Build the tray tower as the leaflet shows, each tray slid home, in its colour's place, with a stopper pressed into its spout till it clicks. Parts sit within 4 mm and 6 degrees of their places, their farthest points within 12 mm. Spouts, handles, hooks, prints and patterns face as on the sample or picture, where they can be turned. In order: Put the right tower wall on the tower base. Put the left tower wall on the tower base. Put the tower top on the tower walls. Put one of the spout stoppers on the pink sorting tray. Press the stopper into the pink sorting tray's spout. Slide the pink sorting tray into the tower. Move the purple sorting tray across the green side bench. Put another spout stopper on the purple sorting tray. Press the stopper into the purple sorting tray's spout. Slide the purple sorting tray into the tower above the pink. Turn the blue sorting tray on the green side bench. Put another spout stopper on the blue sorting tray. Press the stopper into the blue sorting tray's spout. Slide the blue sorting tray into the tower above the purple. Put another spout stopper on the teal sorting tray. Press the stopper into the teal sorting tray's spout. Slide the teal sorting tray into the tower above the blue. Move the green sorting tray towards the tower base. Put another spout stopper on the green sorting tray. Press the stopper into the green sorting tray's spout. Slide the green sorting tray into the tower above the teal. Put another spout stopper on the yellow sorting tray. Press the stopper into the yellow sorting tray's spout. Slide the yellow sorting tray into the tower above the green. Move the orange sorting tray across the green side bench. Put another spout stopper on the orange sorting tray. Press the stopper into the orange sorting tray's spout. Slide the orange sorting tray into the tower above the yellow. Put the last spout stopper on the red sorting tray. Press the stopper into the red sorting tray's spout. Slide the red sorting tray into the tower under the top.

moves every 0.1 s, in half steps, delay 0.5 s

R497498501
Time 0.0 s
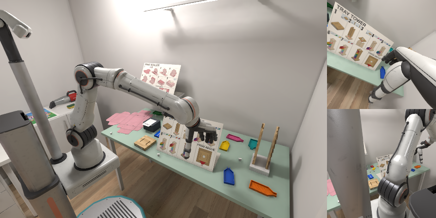C525 R536627404500600500566500575136t521485675i530648677m506649678r482650673l460647646e423534408

hold
Ri501500500m501500500r500485502l500497502
Ri503500500m502500500r501441491l502469509
Rm503500500r502418458l509424494
Ri502501500r503434425l510416453
Rr502473443l505453435
Rr501495474l502489452
Rl500500485
Ri501499500r501500493l501500494
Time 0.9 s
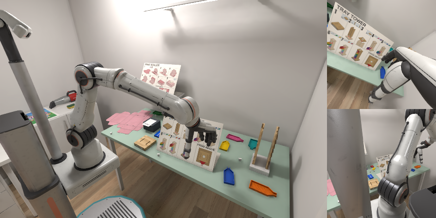C525 R536627404500600500566500575136t521485675i533648677m508649678r483584658l464604654e423534408

R503494507500502500500t500506502i500494501m500494500
R508488514500506500500t500511501i500490500m500488500r500501496
R513480525500512500500t500511501i500494499m500488500
R517474534498516499500t500511500i501496498m500488500
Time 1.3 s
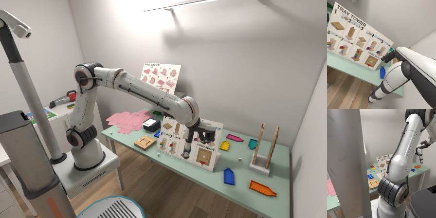C525 R536627404500600500566500575136t521484675i533648677m509649678r485556600l470554588e423534408

R523470543498520499500t500511500i501493499m500488500
R524470548499524497500t500511500i500489500m500488500
R526470549501526498500t500511500i500489500m500488500
R523470547501526498500t500511500i500488500m500488500
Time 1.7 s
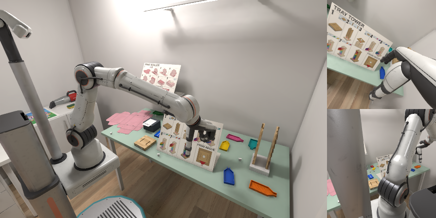C525 R537625407500600501570500572120t522495677i533635679m509638678r486557594l470555585e423534409

R522474544499526497500t500510500i500489500m500488500
R520478543499524497500t500509500i500488500m500488500
R518480539498524499500t500509500i500488500m500488500
R517480537498524499500t500509500i500488500m500488500
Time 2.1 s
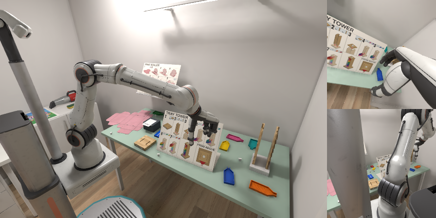C525 R543619417500600500581500558093t522509677i534624678m509622678r486557594l470555585e421532413

R516482536499524497500t500510500i500487500m500488500
R514484535501522498500t500510500i500487500m500488500
R512484533501522498500t500511500i500494500m500495500
R513486532498522499500t500511500i500495500m500496500
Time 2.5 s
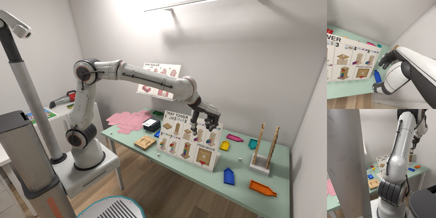C525 R548614426500600500591500542064t522521677i534608678m509606678r486557594l470555585e419531417

R513486532498522499500t500505499i499495499m500496499r500500499l500500499
R513488532501522498500t501520494i498487497m500488496r500500496l500501497
R513486532501522498500t500501500i500499500m500499500r500500499l500501500
R512486533498524499500t501512498i500496499m500497499r500500499l500500499
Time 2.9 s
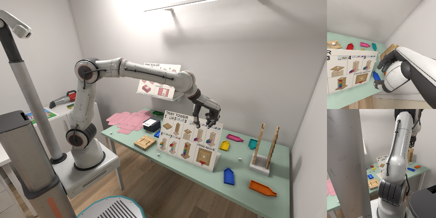C525 R552611433500600500597500525037t522534677i534593678m509592678r486557594l470555585e419531420

R513486536498526499500t499493502i501506501m500506502r500500502l500499502
R513486539500526500500
R513486539500526500500t499493502
R515488540498526499500
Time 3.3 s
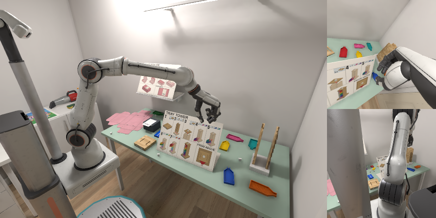C525 R555608440500600501600500508013t522549674i532584677m509584676r486557592l470556583e420532423

R514490542498526499500m500501500
R515488544500526500500
R515488544500524500500
R514490546500524500500
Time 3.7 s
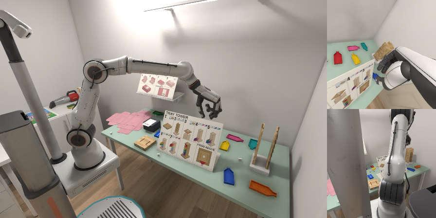C525 R558606448500600500599500490024t521544676i533589678m509589678r486557594l469555585e423533427

R514494549498526499500
R514496549498524499500
R512502545500522500500
R510506537500518500500
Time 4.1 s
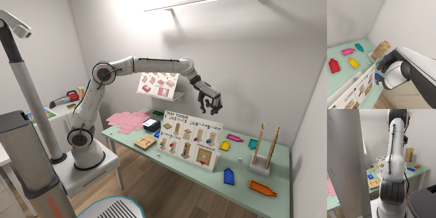C525 R563603458500600500595500468026t521543677i533590678m509590678r486557594l469555585e430538434

R505512526500514500500
R502514515500510500500
R499510509500506500500
hold
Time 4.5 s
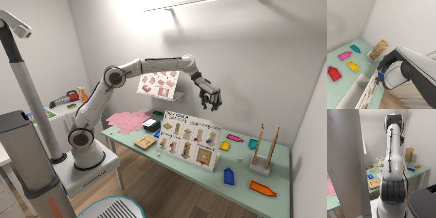C525 R566603469500600500587500450026t521543677i533590678m509590678r486557594l469555585e439546442

hold
hold
hold
hold
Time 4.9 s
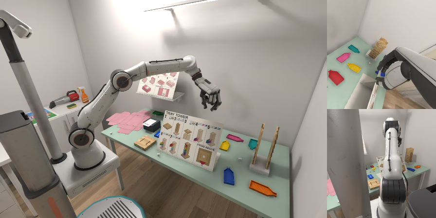C525 R567606473500600500582500443026t521543677i533590678m509590678r486557594l469555585e442550446

R497496498
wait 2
R497498498
hold
B500499500
B502493500
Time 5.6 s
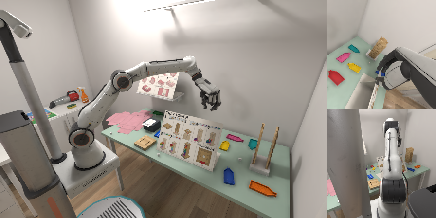C525 R567606473500600500582500443026t521543677i533590678m509590678r486557594l469555585e442550446

B504483500
B507472500
B510462500
B512453500
B514446500
B515441500
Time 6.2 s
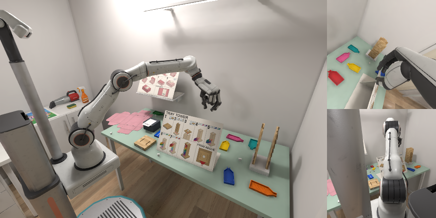C525 R568605473500600500582499443026t521543677i533590678m509590678r486557594l469555585e445550444

B516438500
B516437500
B515439500
B515441501
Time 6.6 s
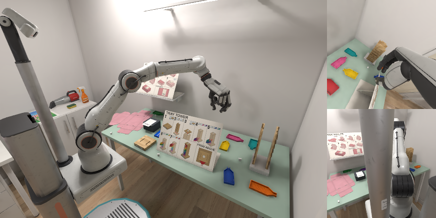C525 R585606464500600500582500443026t521543677i533590678m509590678r486557594l469555585e463550435

B514446500
B512453500
B509462500
B507472500
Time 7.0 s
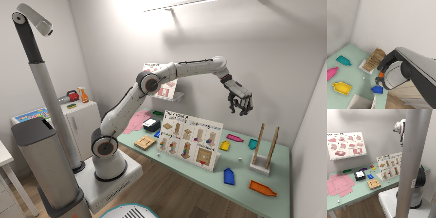C525 R610606451500600500582500443026t521543677i533590678m509590678r486557594l469555585e489550422

B504482500
B502493500
hold
hold
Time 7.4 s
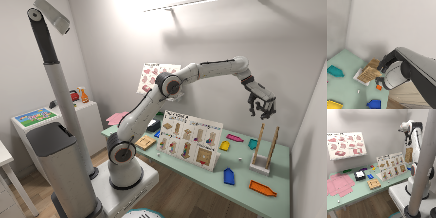C525 R630606441500600500582500443026t521543677i533590678m509590678r486557594l469555585e505550414

hold
hold
hold
hold
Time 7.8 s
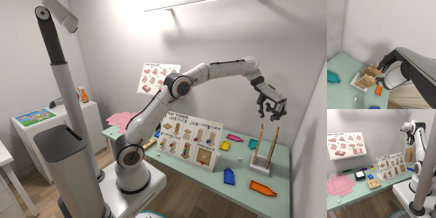C525 R637606438500600500582500443026t521543677i533590678m509590678r486557594l469555585e512550410

R496516500
R494534499
R492542497
R493542496t500503500i500498500m500497500
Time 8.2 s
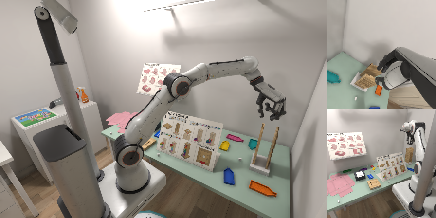C525 R637606438500600500582500443026t521543677i533590678m509590678r486557594l469555585e512550410

R493542496t500505500i500496500m500495500
R495536497m500495500
R496528500t500501500i500501500m501500500
R497526501t501506498i500498499m500498499r500500499l501501499
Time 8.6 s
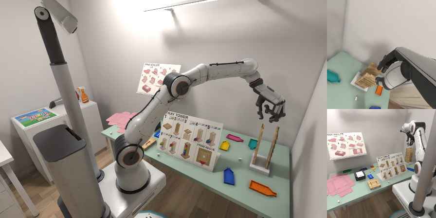C525 R636611438500600500582500443026t521543677i533590678m509590678r486557594l469555585e511549410

R498524499t500501500i500499500m500499500r500501500l501500500
R498522499t500503499i500499500m500498499r500500499l501500499
R497512498t500508497i499497499m500496498r500501497l500500497
R497504498t500502501i500497501m500496501r500500501l500500501
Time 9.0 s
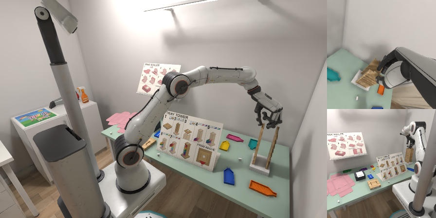C525 R636620437500600500582500443017t521547677i533586678m509585678r486557594l469555585e511549410

Rr500500502l500500501
Rt500498502i501497501m500497501
Rt500504500i500494500m500495500
Rt500505500i500494500m500495500
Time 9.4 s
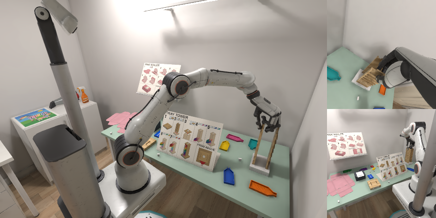C525 R636625437500600500582500443012t522551676i533586677m509584677r486557593l470555584e511549410

R497496501t500501500i500493500m500499500
R497482501t500506498i499497499m500497498r500500499
R498468499t501516495i498494497m499493496r500500496l501501497
R497450498t502524491i497491495m499489495l501501496
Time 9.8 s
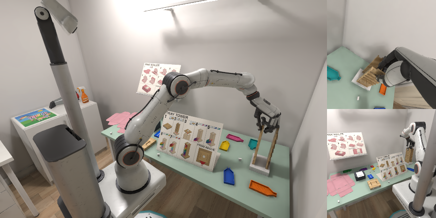C525 R636625437500600500582500443008t521552677i534583678m509580678r486557594l470555584e511549410

R492442497t503524491i498489496m499489495r500500496l501501496
R477440495499496502500t503524491i498488496m499488495r500500496l501501496
R461446495496492502500i498488495m499488494r500500496
R440452491492490505500r500501496l500501497
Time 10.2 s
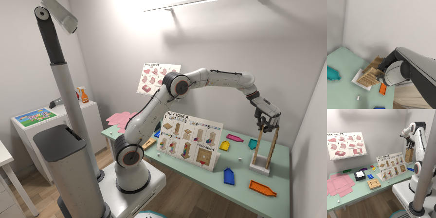C525 R636623437500600500582500443002t521554677i534577679m509577678r486557593l470555584e511549410

R424458490487490509500r500501496l500501497
R415462492484492511500
R412468494480492513500r499501496l500501497
R409472495476496516500
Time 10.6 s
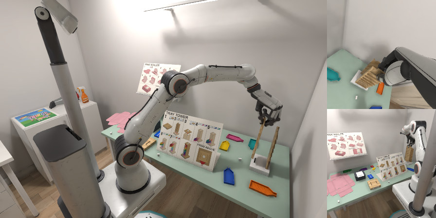C525 R633612437500600499583500445000t521556676i534577678m509577678r486557587l470557578e506545408

R408476497474500515500
R408480499477502514500r500502498l500501499
R406482500479506515500
R405484502483508513500
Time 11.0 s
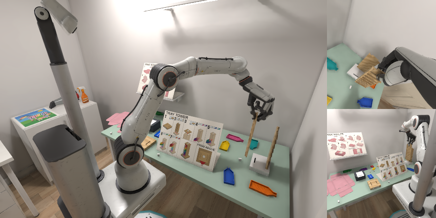C525 R619604435496600491587499450000t522556677i534577678m509577678r486558583l470558575e497538406

R406488507489510510500
R407492510494512506500
R410496512500514504500
R418500515504512500500
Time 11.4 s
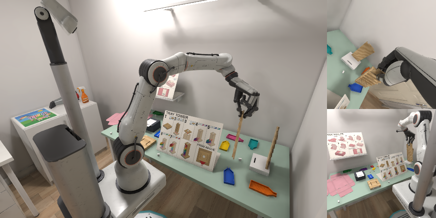C525 R599599433487596474587499451000t522556677i534577678m509577678r486559580l469559573e488533406

R429502515507510497500
R447502514507508497500
R465502511506504499500
R482502506
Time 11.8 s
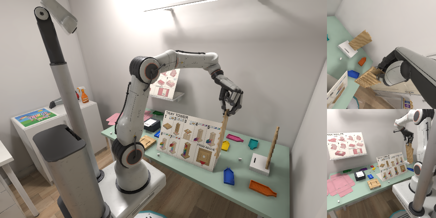C525 R578596434481593468584499446000t522556677i534577678m509577678r486560579l469560572e479530404

R494500499501502503500
hold
hold
R500498500 B500501500
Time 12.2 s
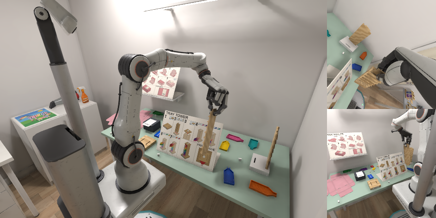C525 R563597438481594473580499440000t522556677i534577678m509577678r486560579l469560572e471527399

B498506500
B494515500
B490526500
B486537500
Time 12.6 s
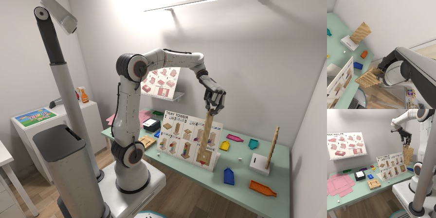C525 R560597438480595475579500439000t522556677i534577678m509577678r486560579l469560572e470527399

B483546500
B480552500
B478556500
B477559500
